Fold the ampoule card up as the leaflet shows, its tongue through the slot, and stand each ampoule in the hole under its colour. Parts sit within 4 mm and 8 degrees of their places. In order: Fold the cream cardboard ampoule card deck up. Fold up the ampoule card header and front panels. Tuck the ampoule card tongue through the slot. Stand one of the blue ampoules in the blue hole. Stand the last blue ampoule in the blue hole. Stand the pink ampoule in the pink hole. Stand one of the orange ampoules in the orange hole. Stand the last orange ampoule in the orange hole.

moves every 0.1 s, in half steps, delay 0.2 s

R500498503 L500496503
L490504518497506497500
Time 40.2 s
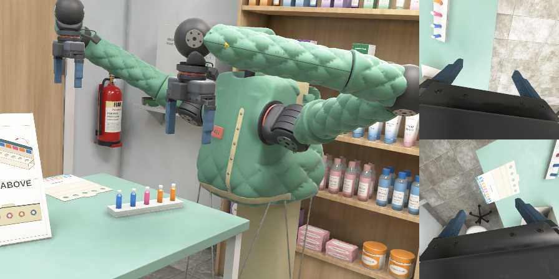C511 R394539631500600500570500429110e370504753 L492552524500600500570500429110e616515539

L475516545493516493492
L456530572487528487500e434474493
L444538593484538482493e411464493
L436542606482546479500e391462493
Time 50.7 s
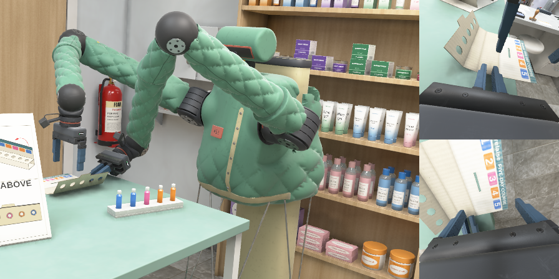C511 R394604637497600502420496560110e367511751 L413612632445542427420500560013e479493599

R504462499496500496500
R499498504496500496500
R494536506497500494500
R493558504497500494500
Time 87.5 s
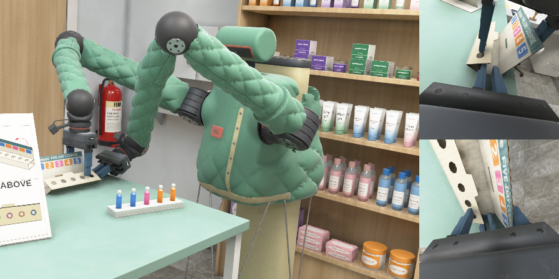C511 R406607629501600499421502561083e366512743 L413612632445542427420500560013e479493599

R521500479508500508500 L504522499510500493500
R521508476508500511500 L503522497511500492500
R513522476510500513500 L503522497514500489500
R500528483510500513500 L503522497516500487500
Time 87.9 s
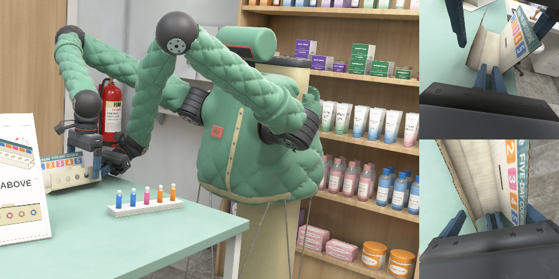C511 R410607625495600504421494561110e369507734 L413613632446543428420500560013e479493598

R487522499507500510500 L503522497516500487500
R477506514 L503522497516500487500
R477492520e494502523 L503522500516502487500
R484484516e497498520 L503522500516502487500
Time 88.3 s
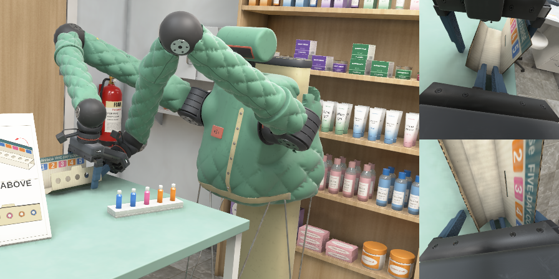C511 R408611623487599509422484560110e371505724 L413613631448550431420500560013e481493594

R490482510499500499500 L506522497514500489500
R489484508499500496500 L504522496513500490500
R486486511497500494500 L503522497511500492500
R483490514494500494500 L501522499508500492500
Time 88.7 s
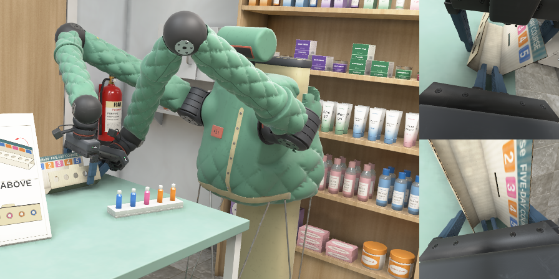C511 R405609626488599509422485560110e371504729 L413613632451557434420500560013e485493590

R482496516493500493500 L501522499507500493500
R483500514496500493500
R489500508499500496500
hold
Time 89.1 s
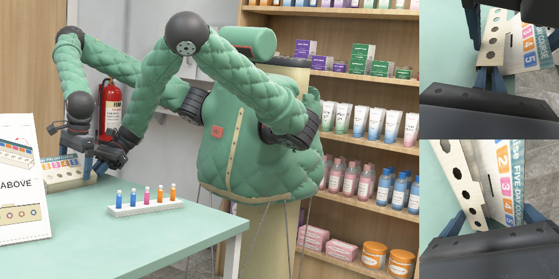C511 R401608629493600504421492561110e369507737 L412613632452561436420500560013e486493588

L506522497
R503498500
hold
L503522497
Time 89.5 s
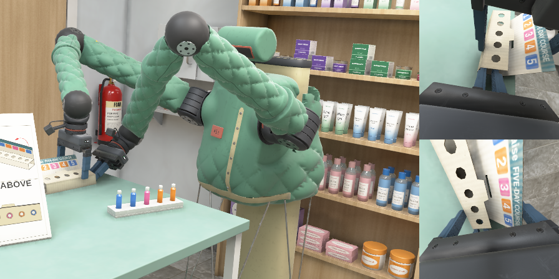C511 R400608630495600504421493561110e368509740 L413613632452561436420500560013e486493588

hold
R501494501497500497500
R503490500494500494490
R500492500493500493490
R499498501496500493490
